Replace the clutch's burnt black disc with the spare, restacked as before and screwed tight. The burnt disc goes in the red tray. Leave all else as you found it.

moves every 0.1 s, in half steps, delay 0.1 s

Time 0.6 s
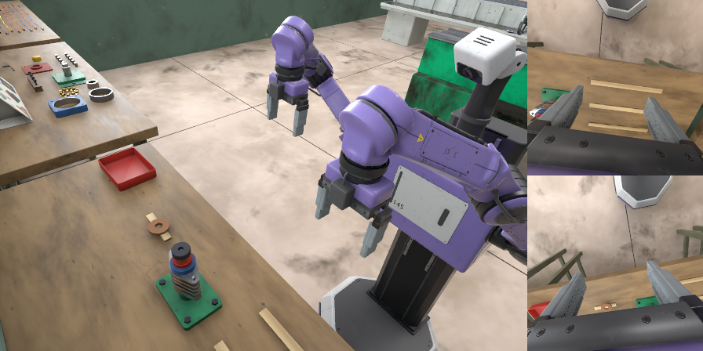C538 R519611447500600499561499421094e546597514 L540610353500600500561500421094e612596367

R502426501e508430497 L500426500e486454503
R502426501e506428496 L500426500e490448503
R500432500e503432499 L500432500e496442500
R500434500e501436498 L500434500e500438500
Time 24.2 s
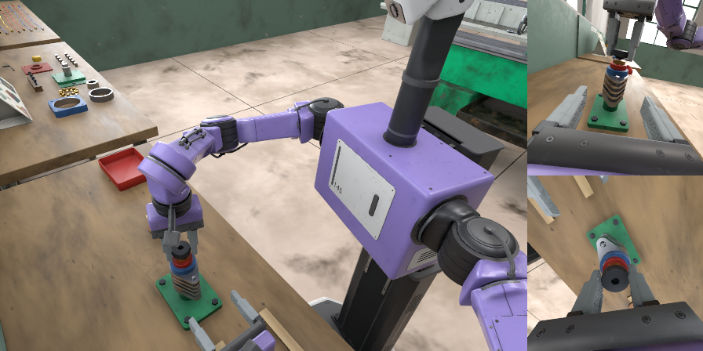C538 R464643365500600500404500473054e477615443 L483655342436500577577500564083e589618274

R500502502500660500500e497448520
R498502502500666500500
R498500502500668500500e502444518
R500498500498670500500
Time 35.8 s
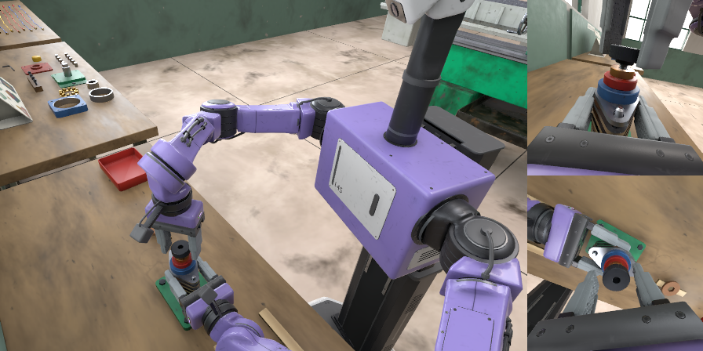C538 R464642365500600500405500532054e476609445 L462658367437500577577500563058e563626283

R500500500500670500500
R500500500500670500500e507446507
R498500500500670500500
R498500500500668500500e511448506
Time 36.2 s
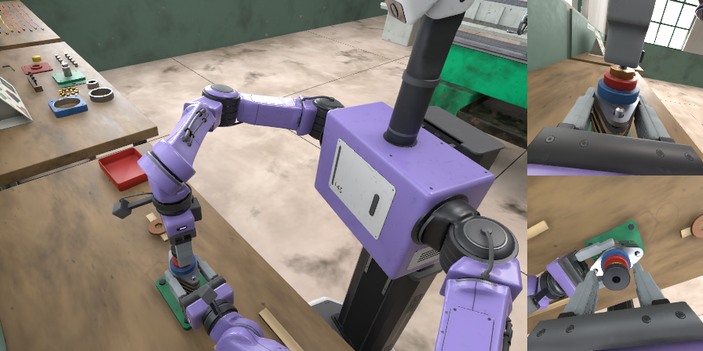C538 R464642365500600500466500594054e477600447 L462658367437500577577500563058e563626283

R498500500500668502500
R500500500500668502500e516446502
R500500500500670500500
R500500502500670500500e521444497
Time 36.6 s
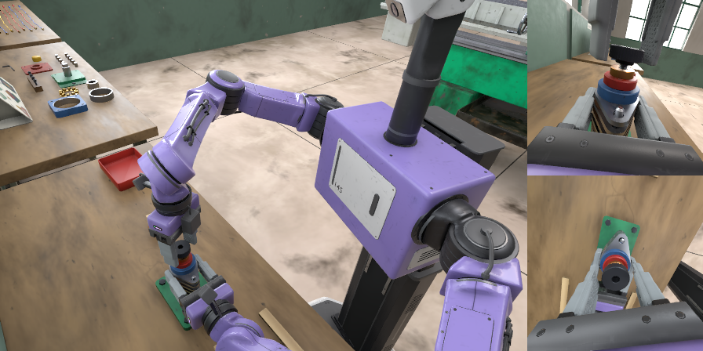C538 R464642365500600500561500579054e480589447 L462658367437500577577500563058e563626283

R500500502500670500500
R500500500500670500500e527444492
R500500500500668500500
R498500500500668500500e532448488
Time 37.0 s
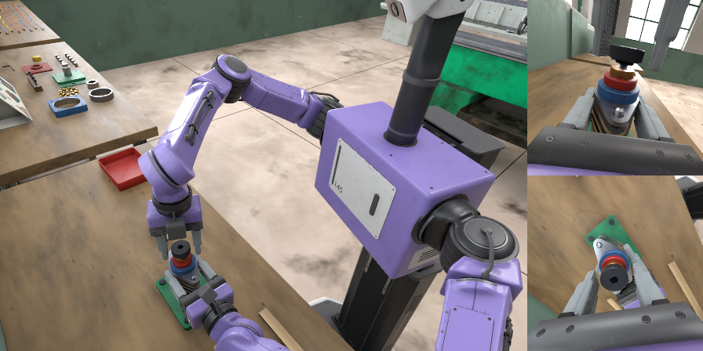C538 R464643365500600500600500501054e484580446 L462658367437500577577500563058e563626283

R498498500500668500500
R498498502500670502500e537450483
R498500502502670502500
R498500502500670500500e541452477
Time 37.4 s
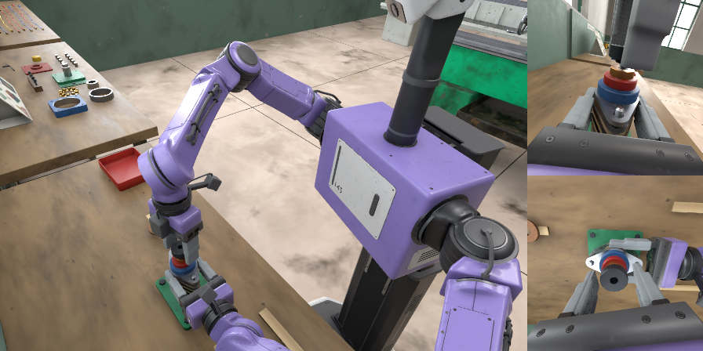C538 R464643365500600500564500423054e489572443 L462658367437500577577500563058e563626283

R498500500500670500500
R498500500500652500460e542460475
R498498500500570500460
R500498500500472500460e489510509
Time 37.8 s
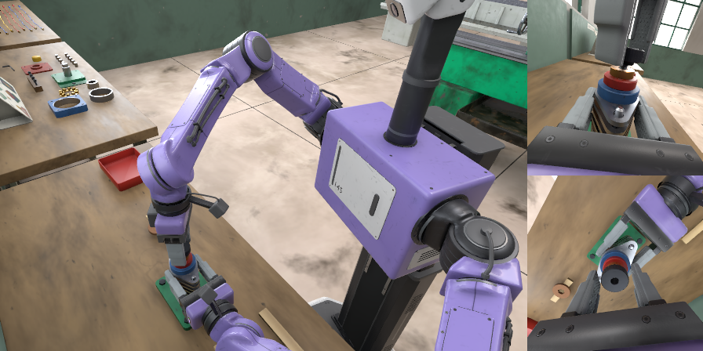C538 R464643365501600500490500400037e496566439 L462658367436500577577500564058e563626283

R500498500500392500490
R500498500500352500490e456544528
R500498500500336500490
R500498500500332500500
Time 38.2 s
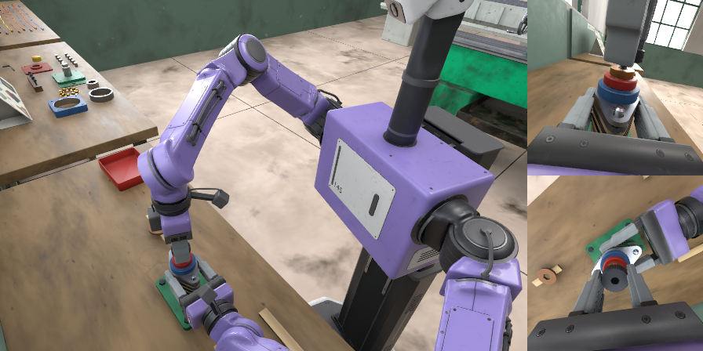C538 R464643365500600500541500409037e492569442 L462658367437500577577500563058e563626283

R500496498500332498500e461554521
R500496498500332498500
R500496498500332498500e464560515
R500496498500330498500
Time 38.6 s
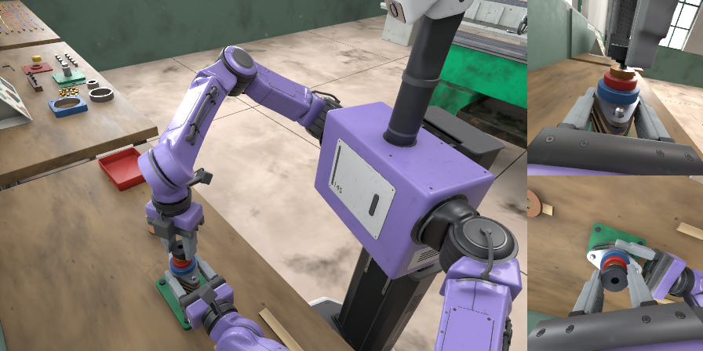C538 R464643365500600501597500474037e486577445 L462658367437500577577500563058e563626283

R500496498498330498500
R500496498498330498500e474556511
R502496498500332498500e475562507
R502496498500332498500
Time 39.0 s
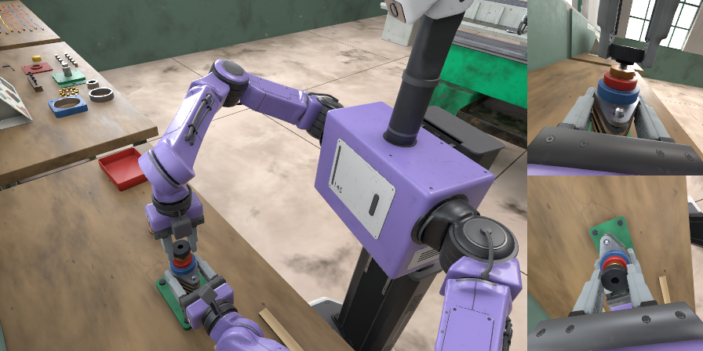C538 R464643365500600500580500560037e481585447 L462658367437500577577500563058e563626283

R502496498500332498500
R502496498500330498500e484558496
R502496498500330498500
R502496498500330498500e489558492
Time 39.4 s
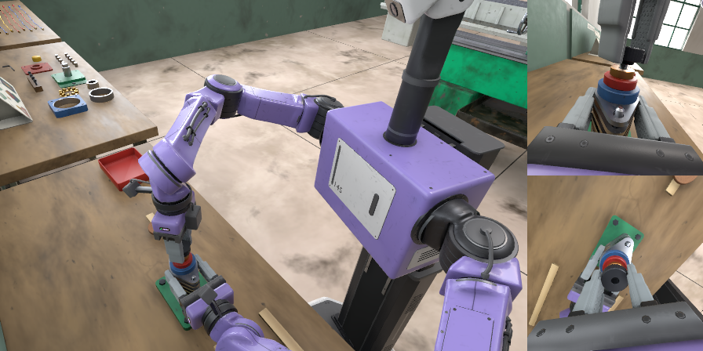C538 R464643365500600500493500600037e478597447 L462658367437500577577500563058e563626283

R502496498500330498500e491558489
R502496498500330498500
R502496498500330500500e496560485 L500496498
R502494498500330500500 L500492498
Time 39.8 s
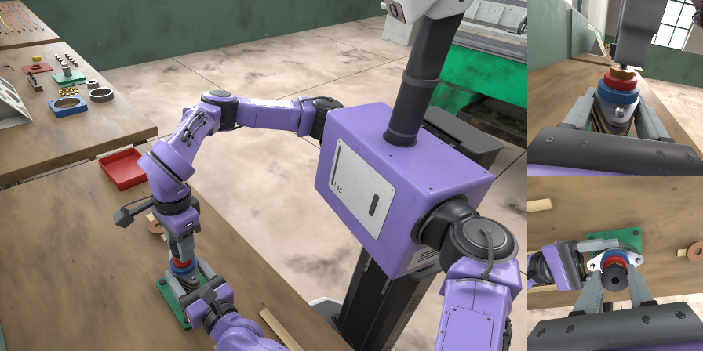C538 R464643365500600500424500565037e476603447 L462658367437500577577500563058e563626283

R502492498500330500500e501558480 L502488498e502500498
R502492498500340500500e503554478 L502486498
R502496498500382500500
R502498498500430500500 L500488498
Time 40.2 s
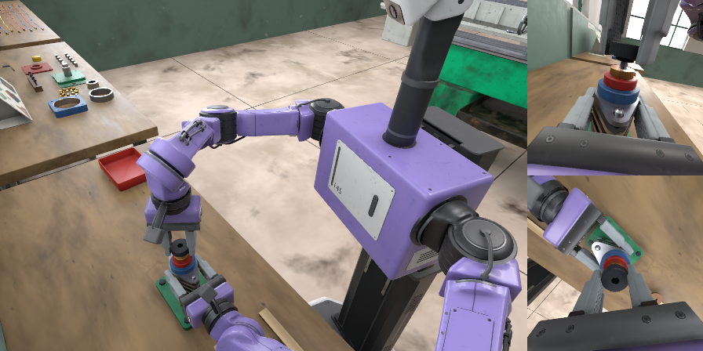C538 R464642365500600500401500484037e476612444 L463657367436501577577500564058e564626282

hold
hold
hold
hold
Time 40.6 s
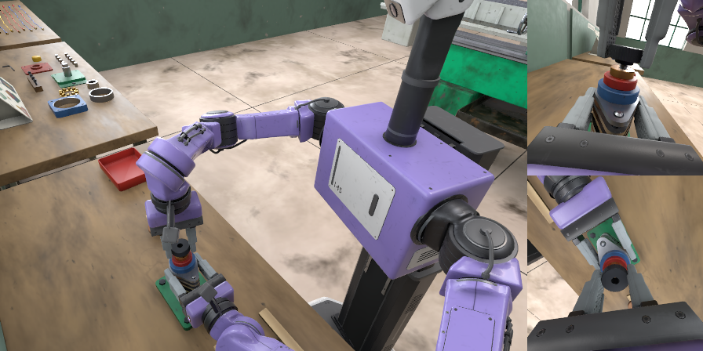C538 R464642365500600500407500463037e477615443 L463656367436501577577500564058e564625282

R500498500 L500488498
R498498500 L500482500
hold
R498498500500500500533
hold
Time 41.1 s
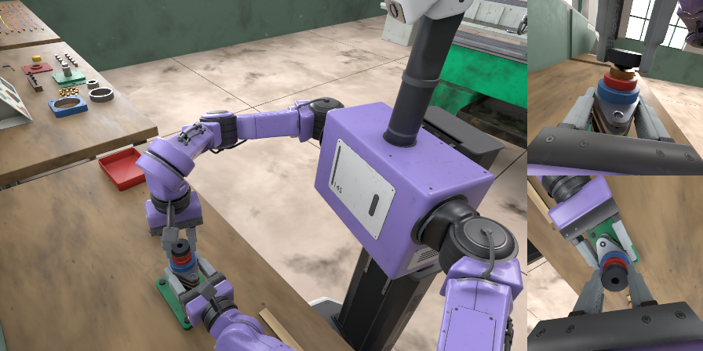C538 R464641365500600500407500463039e477615443 L463655367436501577577500564058e564625282

R500500500
L502494498
hold
hold
hold
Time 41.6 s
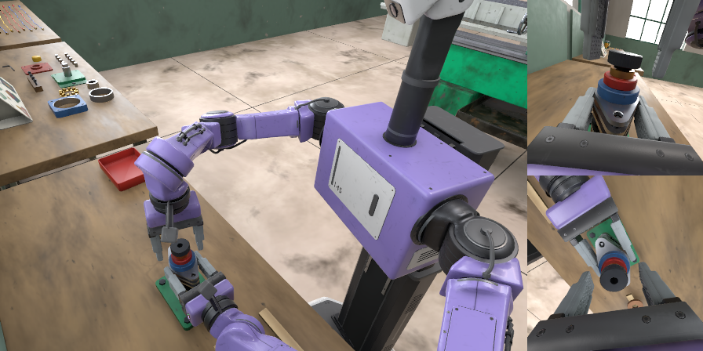C538 R463642365500600500407500463070e477615443 L463655367436501577577500564058e564625282

hold
hold
hold
R504498501
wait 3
R502466498500546500500
R499438504500592500500
R481420524500632502500e502398531
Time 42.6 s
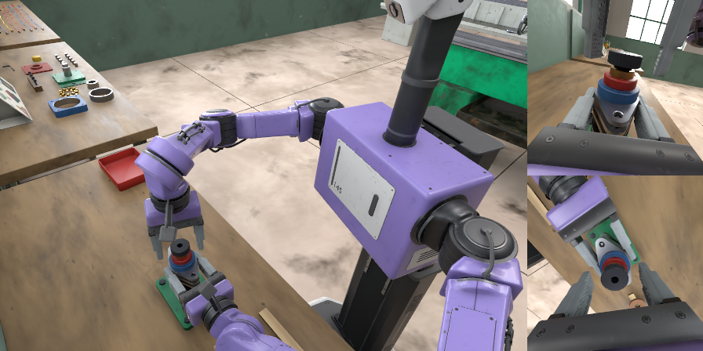C538 R464638365500600500402500479070e477610443 L463655367436501577577500564058e564625282

R461426549500648502500e503404551
R447448564494654503500e501428569
R443470565489656507500e502448577
R450486558486656512500e504458575
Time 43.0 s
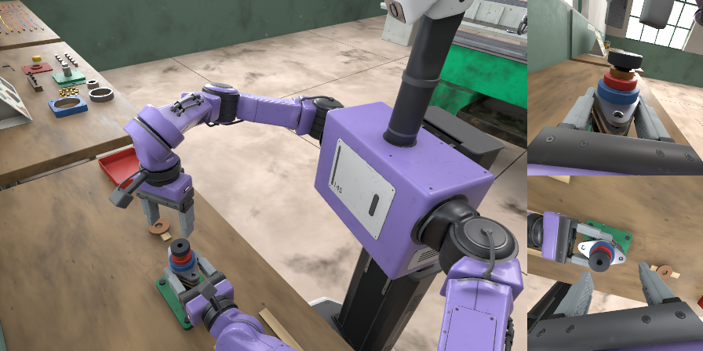C538 R458629372499600499411500547070e477599449 L463655367436501577577500564058e564625282

R457496547488656517500e508460562 L500490500
R465498538491656519500e513452540 L500470498
R471500533495656520500e517444520 L500444498
R476498531499656520500e522438501 L500418498
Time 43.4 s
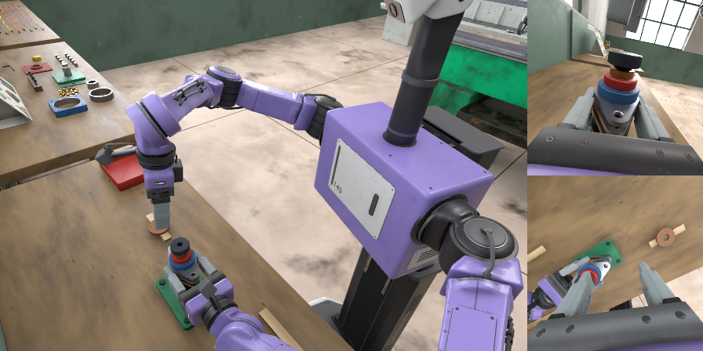C538 R451629380488599499485499599070e478590460 L463652367436501577577500564058e564623282

R480498530504656519500e526434483 L502406498
R484498528506656517500e531432466 L507400491
R488500527508656515500e533436452 L519408480
R492500527512656514500e536440438 L543428453
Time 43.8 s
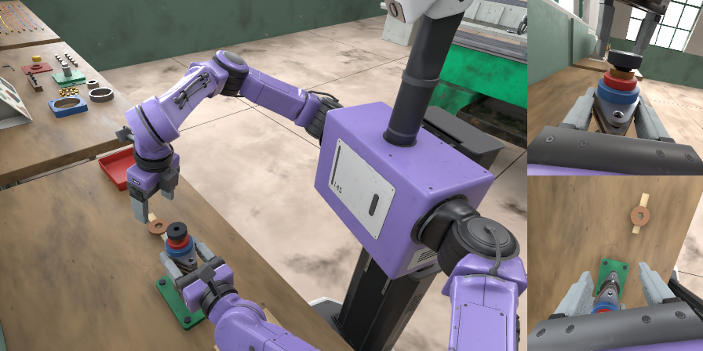C538 R448629384484598514562499578070e482580456 L463638366436501577577500564058e566615280

R497502526515656512500e538450428 L564454426
R499502522517656508500e537462420 L581478404
R504504515519656507503e531480417 L589490395
R509506507518656502500 L584494400
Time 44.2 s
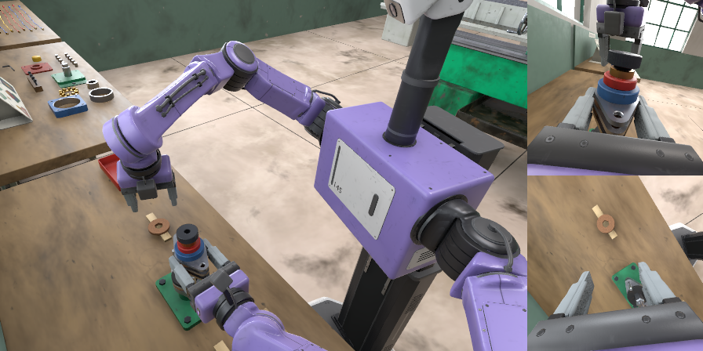C538 R447630388499595530600499507070e488574445 L474633353436501577577500564058e581609275

R514510502516656498500 L574496415
R517512494513656496500 L550496444
R520512489511656493500e501514474 L530498472
R520512483507656493500e496506501
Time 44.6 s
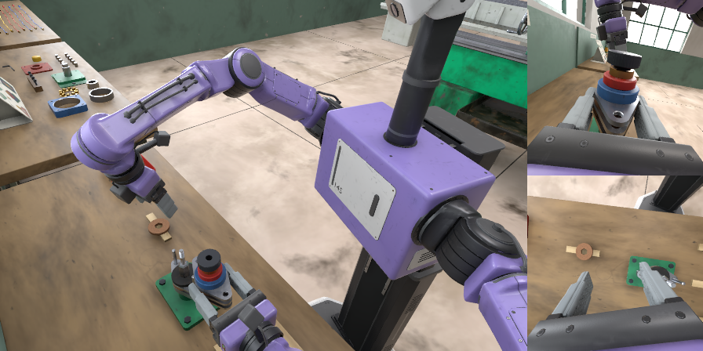C538 R449631387523593529579499439073e490574436 L482633342436500577577500564058e592608273

R519514476505656493500e494494527
R518514474503656494500
R518514470501656494503
R516516468499656494500
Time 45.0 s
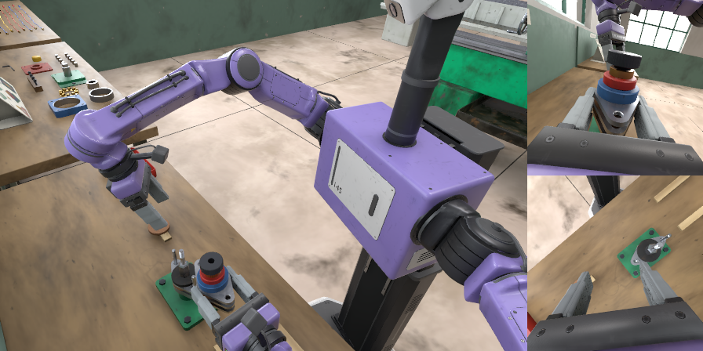C538 R452634383541591500498500400076e490572440 L483633342436501577577500564058e594608273

R515518464497654494500
R517524462495642493500
R520532456493626493505
R533544446487600492500
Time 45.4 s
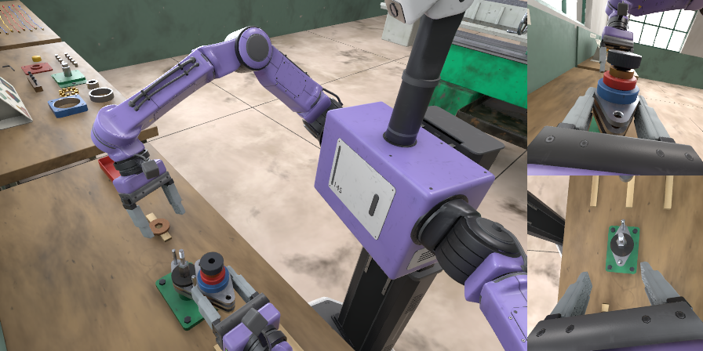C538 R455638377532589468429501430081e496562448 L483633342436501577577500564058e594608273

R545556435483574490503
R556564431481546489500
R555564433481524491500
R543546449487508494500
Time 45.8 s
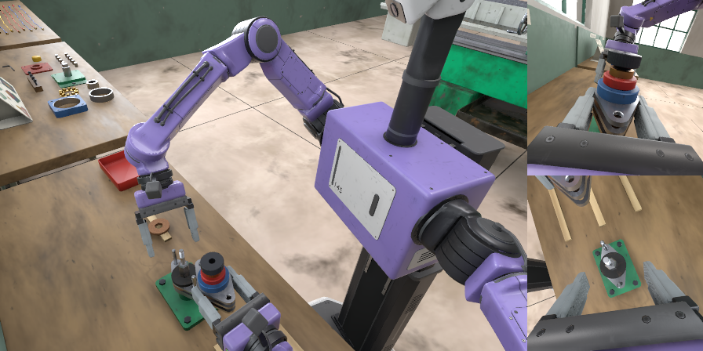C538 R462647367524584451410501457084e498560448 L483633342436501577577500564058e594608273

hold
R514508488
hold
hold
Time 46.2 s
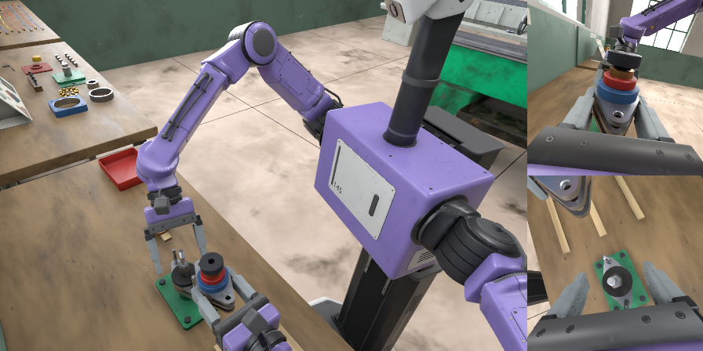C538 R465650363525582449409501458084e497562447 L483633342436501577577500564058e594608273

hold
R502524502
R504548503
R504562503
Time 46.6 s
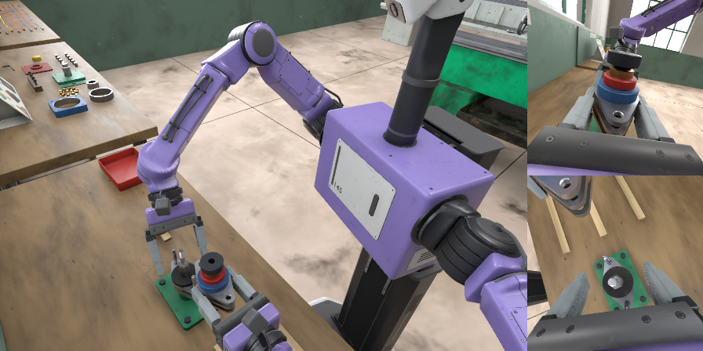C538 R465652363525582448410500457084e497562447 L483633342436501577577500564058e594608273

R504558503
R502542502
R502526502
hold
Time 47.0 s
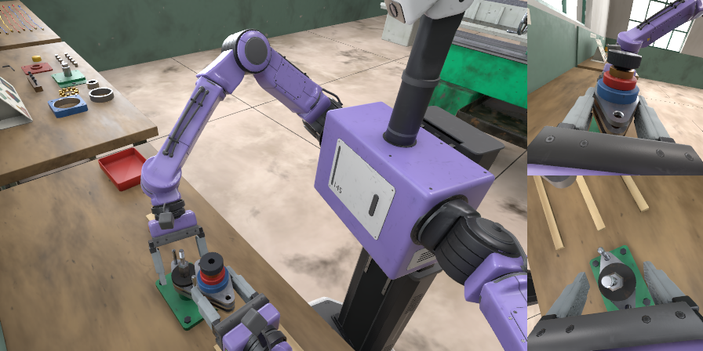C538 R465660363525582449410501457084e494566445 L483633342436501577577500564058e594608273

hold
R502500500
R502500500500500500460
R502498500500500500460
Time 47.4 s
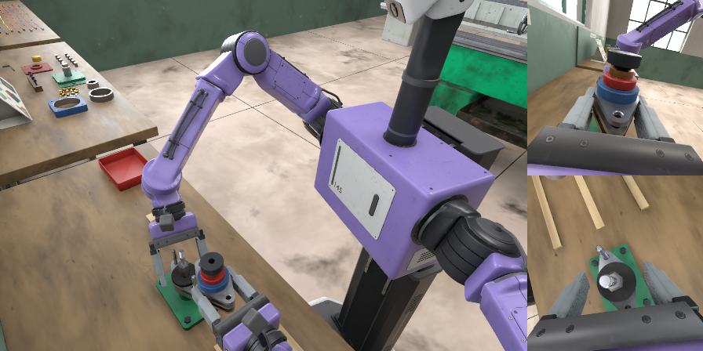C538 R465661363525582449410500457079e493566445 L483633342436501577577500564058e594608273

R502498500500500500460
R502498500500500500490
R502494500500500500490
R502468502500500500490
R502438502
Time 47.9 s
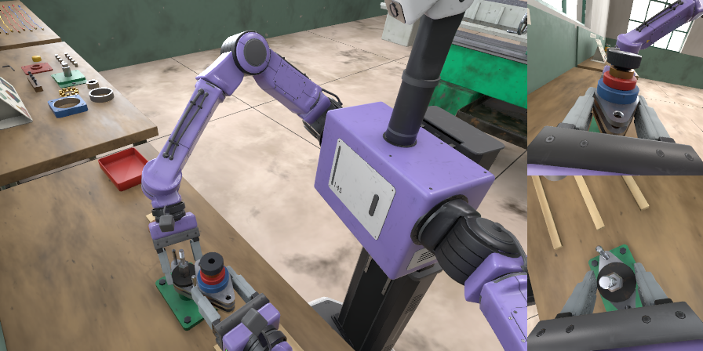C538 R465661363525582449410501457058e493566445 L483633342436501577577500564058e594608273

R500408502
R500392500
R500382502
R495384507498502502500
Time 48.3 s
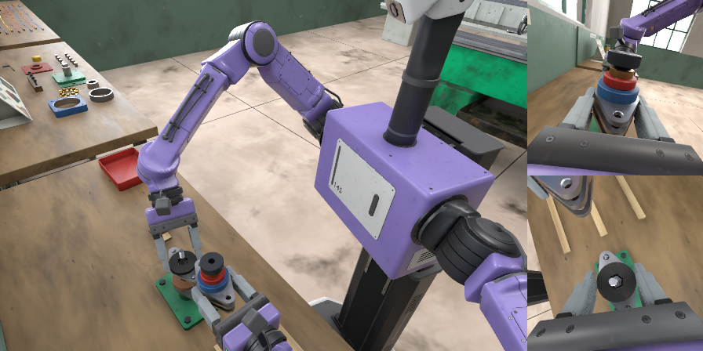C538 R465646363525582449410501457058e499560447 L483633342436501577577500564058e594608273

R477398533498508500500
R459418565498516500500
R438446599500524500500
R426472619500530500500e512488578
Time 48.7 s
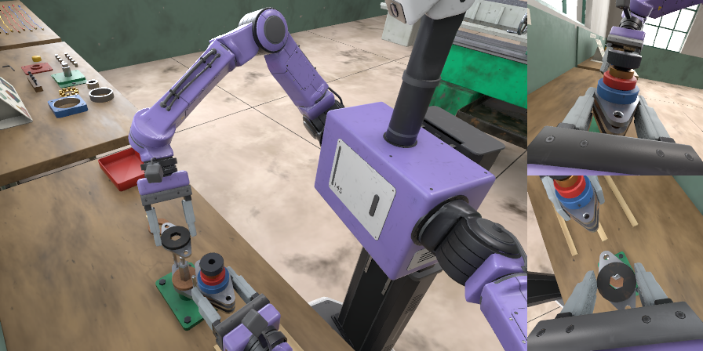C538 R461633368522582447408500462058e503556452 L483633341436500577577500564058e594608273

R418488632500532500500
R417498636500534500500
R415502636502534500500
R417506636502534500500
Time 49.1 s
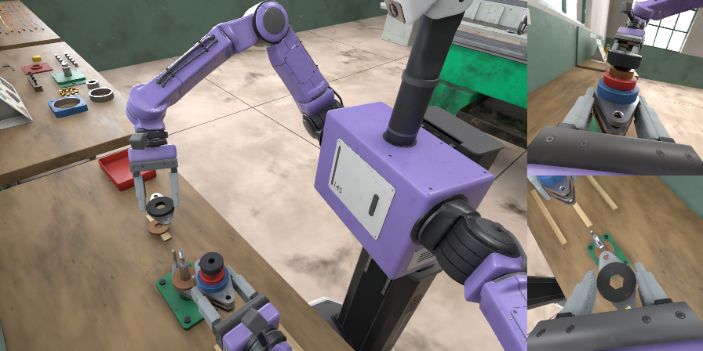C538 R447631390512582443402500480058e504555466 L483633342436501577577500564058e594608273

R417514636502534500500
R417520638500534500500
R415528636500534500500
R415534636500534502500
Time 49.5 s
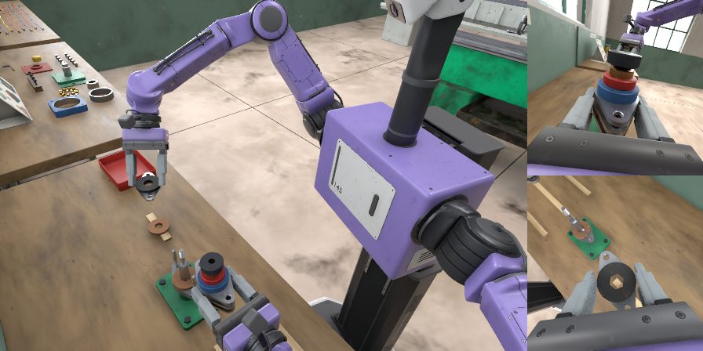C538 R434634411502582442400501498058e504557475 L483633342436501577577500564058e594608273

R418542632500532502500
R420548631502532502500
R422556629502532500500
R422560629502532500500
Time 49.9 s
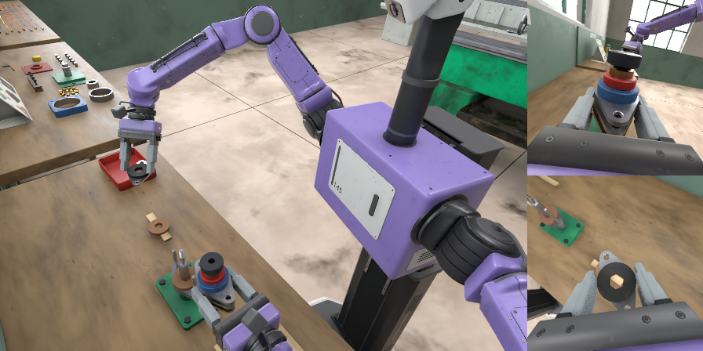C538 R421641431492582443401500515058e500562481 L483633342436501577577500564058e594608273

R425566627500532500500
R425566625500532500500e465562538
R425568625500532502500
R425568625500532502500
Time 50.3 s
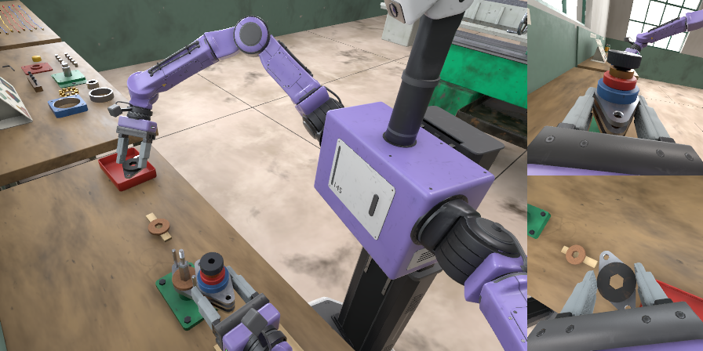C538 R409651450483582445405501531058e495571486 L483633342436501577577500564058e594608273

R425568625502530502500
R425568623502530500500
R428562616502528500500
R436556604500526502500
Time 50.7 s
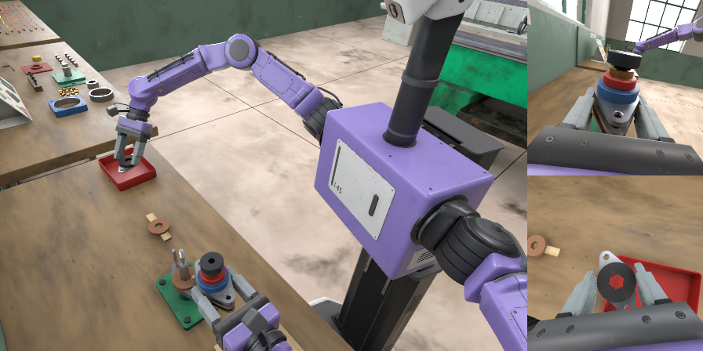C538 R399661467475582449410501544058e490580489 L483633342436501577577500564058e594608273

R456538575500520502500
hold
hold
hold
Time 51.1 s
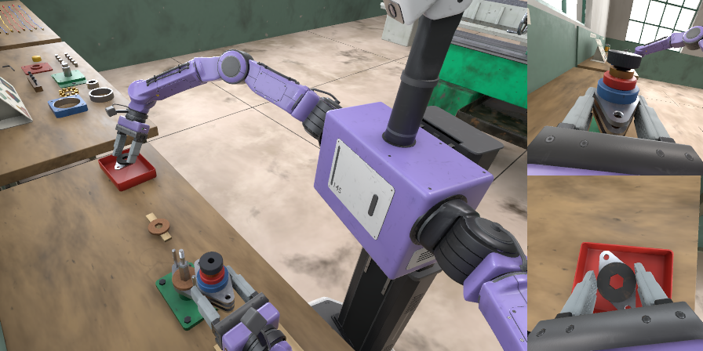C538 R392667478470582451415500553058e485591490 L483633342436501577577500564058e594608273

hold
hold
hold
hold
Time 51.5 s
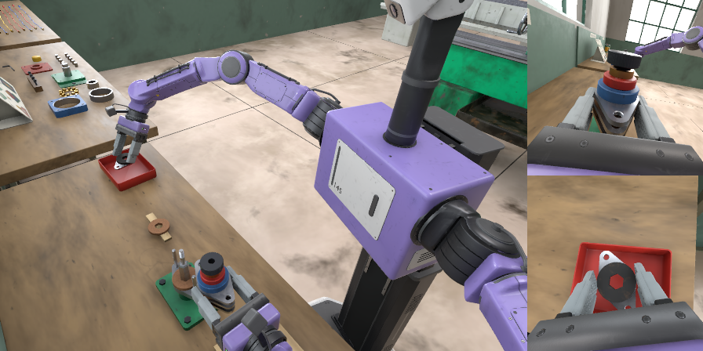C538 R392667478470582452415500553058e485591490 L483633342436501577577500564058e594608273

hold
hold
R498524500
R496550501
R494568501
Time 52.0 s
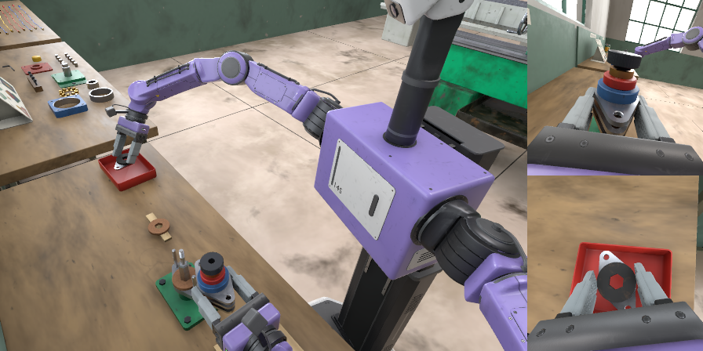C538 R392670478470582452415500553058e484593489 L483633342436501577577500564058e594608273

R496568501
R498552502
R500534502500500502514
hold
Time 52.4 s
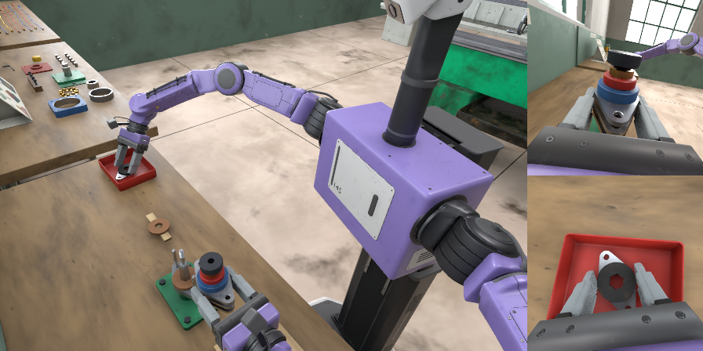C538 R391679478470582452415500553072e482599489 L483633342436501577577500564058e594608273

R502508500500500500500
hold
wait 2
R502472500
R504440497500496500503
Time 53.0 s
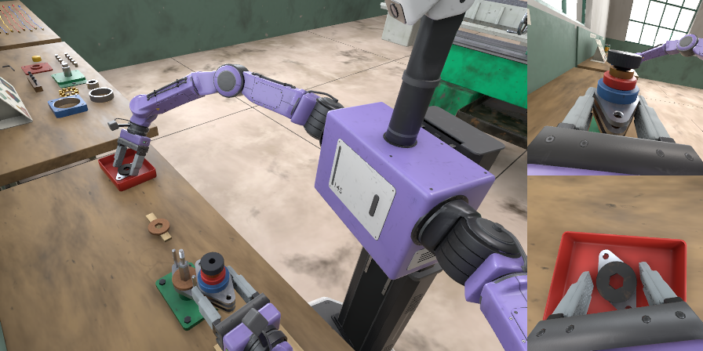C538 R391680478470582452415500553072e482600488 L483633342436501577577500564058e594608273

R517412476500482500500
R539404449500464500506
R564428414500440500500 L504494501502500502500
R582458388500422500503
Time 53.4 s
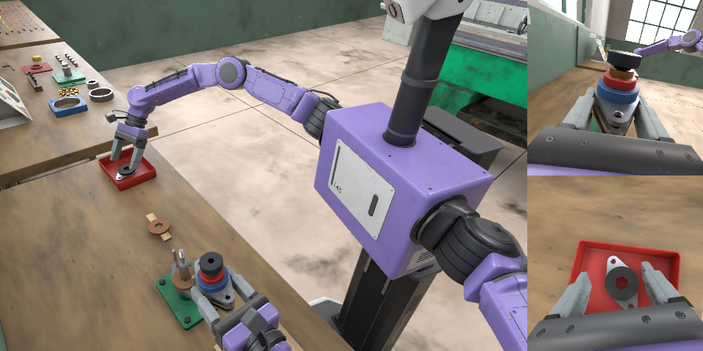C538 R392670475473582450412500547078e484593489 L483633342436501577577500564058e594608273

R592482373500410500500
R596494368500406498503
R601498366498402498500
R603500366498404498503
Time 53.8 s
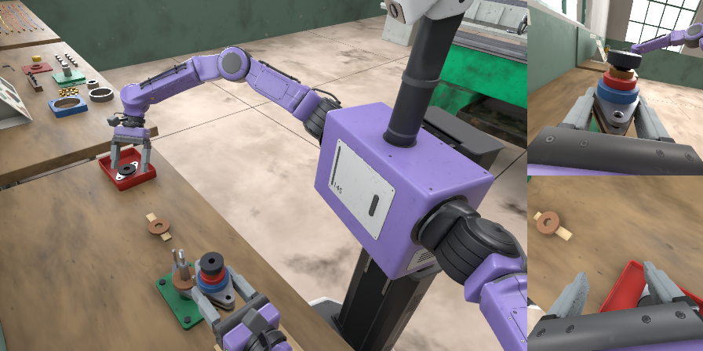C538 R405665458496582443400500507084e485588486 L483633342436500577577500564058e594608273

R602504368498408498500
R598508370498418498500
R596518372500434498500
R590526373500452500500
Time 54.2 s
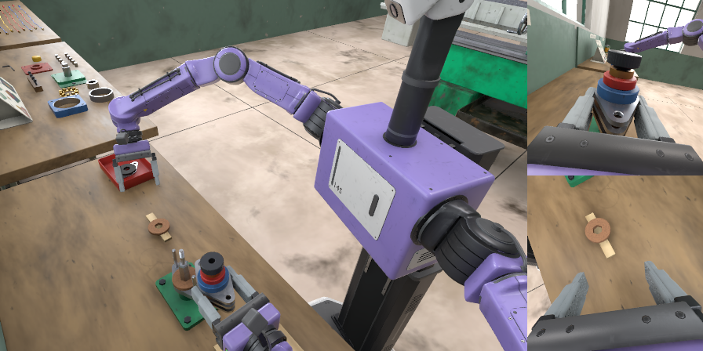C538 R419665437523582448409500460087e483586478 L483633342436500577577500564058e594608273

R580532386500472500500
R568532402
R547524436498494500500
R527514465
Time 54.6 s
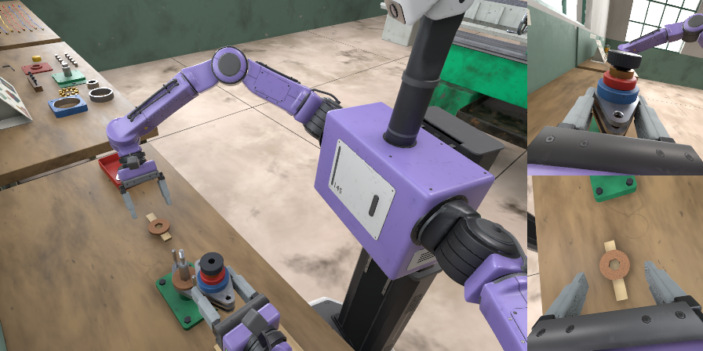C538 R433670417534582454419501441087e482583469 L483633342436500577577500564058e594608273

hold
hold
hold
hold
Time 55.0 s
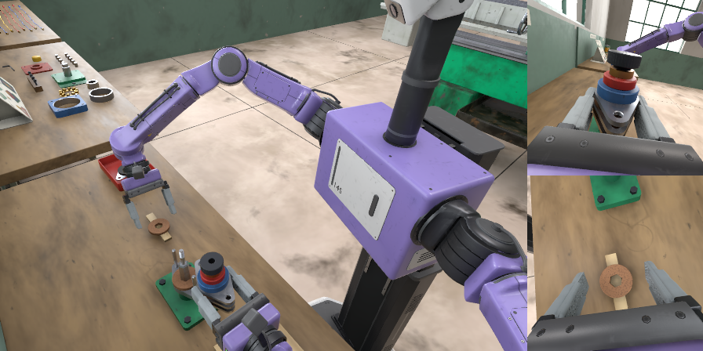C538 R435671414534582454420500441087e482582468 L483633342436500577577500564058e594608273

R504514501
R508528501500498500500
R508538503
R506536503
